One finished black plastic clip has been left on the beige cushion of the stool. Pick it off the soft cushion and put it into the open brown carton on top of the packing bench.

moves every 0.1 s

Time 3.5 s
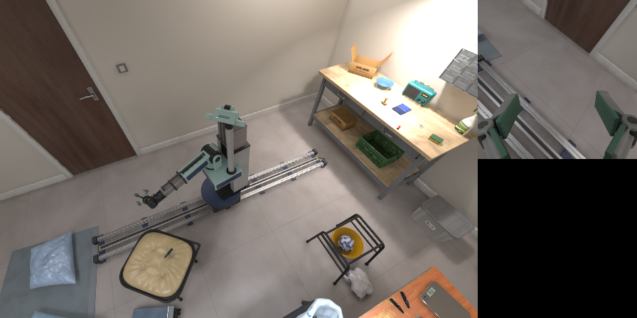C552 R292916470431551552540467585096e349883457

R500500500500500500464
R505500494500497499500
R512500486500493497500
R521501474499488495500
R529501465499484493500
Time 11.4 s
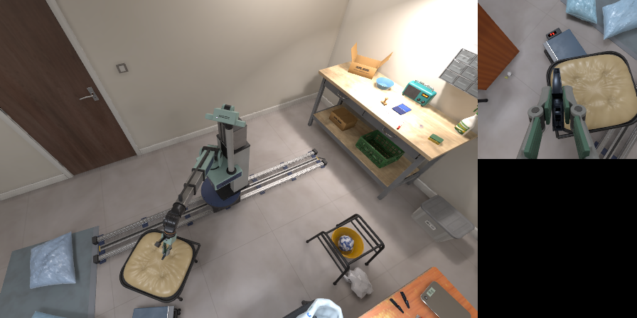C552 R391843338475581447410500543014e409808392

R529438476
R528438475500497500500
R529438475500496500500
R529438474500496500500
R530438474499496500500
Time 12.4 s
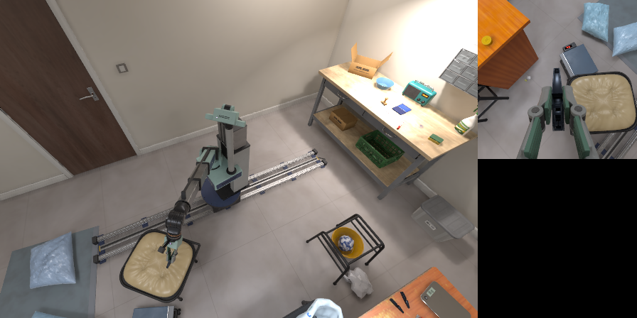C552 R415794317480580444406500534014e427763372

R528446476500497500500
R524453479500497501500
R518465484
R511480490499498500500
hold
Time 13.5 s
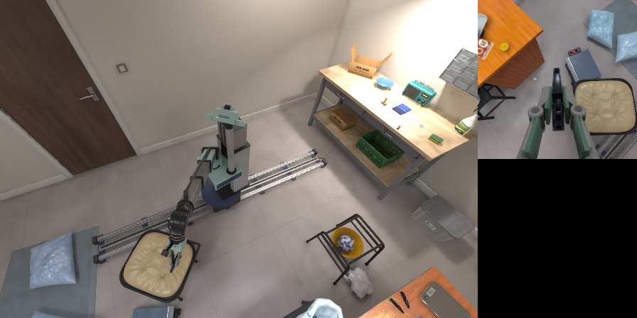C552 R424778310482580443405500530014e435746364

B486503520
B480504528
B475504535
B469506542
B464509549
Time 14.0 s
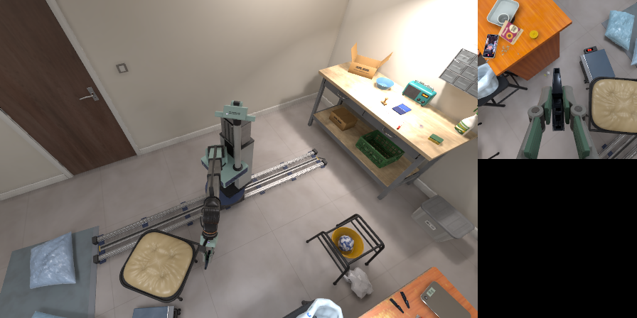C552 R462778314488580441402500519014e467746368

R502500500 B458512555
B454515561
B449518567
B446522571
B444528575
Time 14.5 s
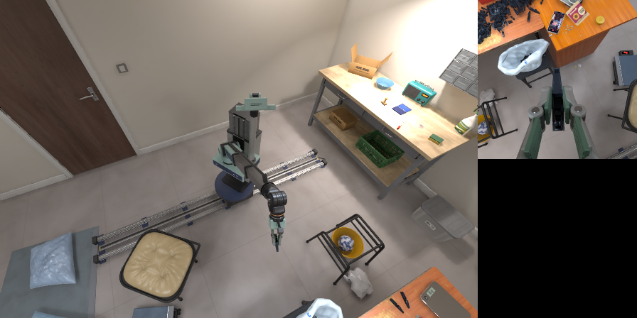C552 R555778336504580440400500493014e537746387

B442532578
B441537580
B443542582
B445545583
B448549582
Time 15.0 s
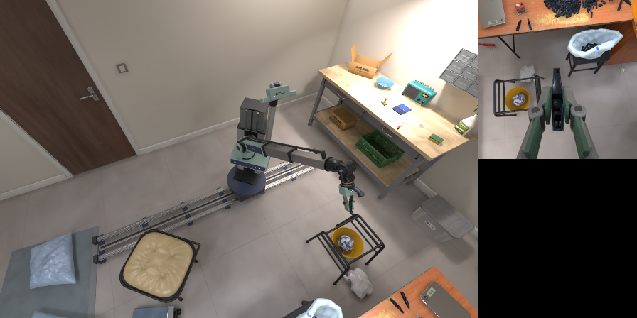C552 R657778384522580444407500463014e623746427

B452552581
B456553580
B461553578
B466552574
B472550570
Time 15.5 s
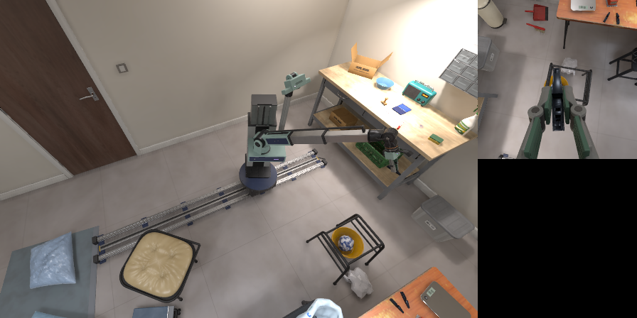C552 R736778441536580452421499439014e699746480

B477547566
B481544561
B486540555
B489535548
B491529541
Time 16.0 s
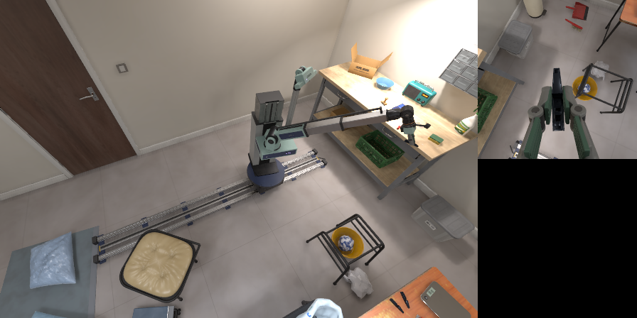C552 R793778500546580462437500422014e744746526

B494524534
B497518527
B498513519
B499507511
B499503505
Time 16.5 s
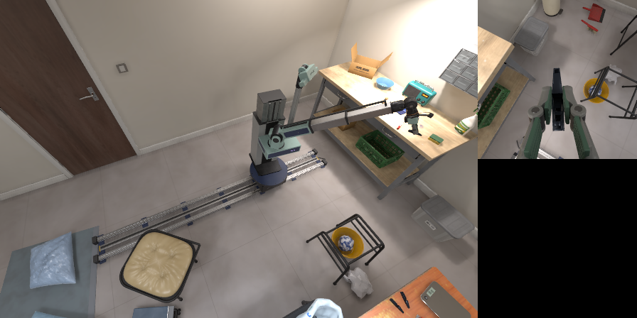C552 R808778520549580466444500417014e760746546

B499504506
B499510512
B498516521
B497522530
B497528538
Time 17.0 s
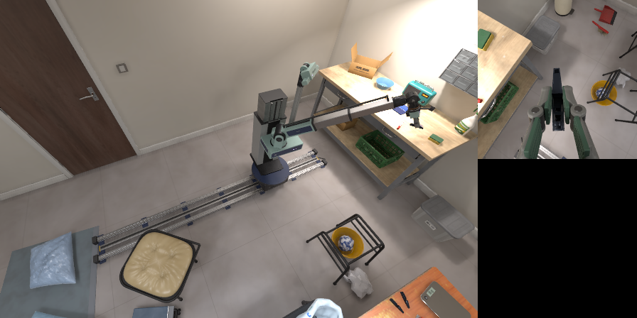C552 R818778536551580469449500414014e769746559

B498534545
B499539551
B499545557
B501551563
B505556568
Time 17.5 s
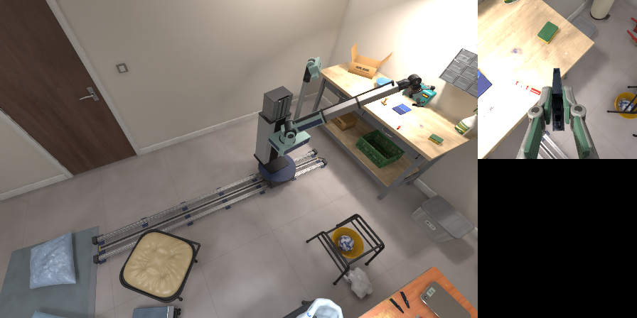C552 R850778594556580480467500406014e797746606

B508559572
B511563576
B515566579
B520567581
B525566582
